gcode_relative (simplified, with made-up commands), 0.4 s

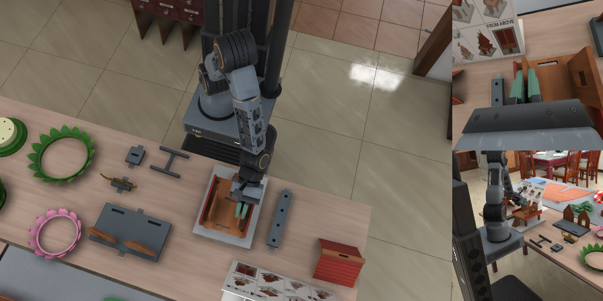R 455 209 861, 77 2 -64, 3 -100 0, 7. Base. Camera 824 280 2065, -42 -14 -90, -31 95 0

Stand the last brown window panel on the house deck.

G91 G1 X-1.9 Y0.0 Z7.0 A0.3 B0.3 C0.3 S24.9
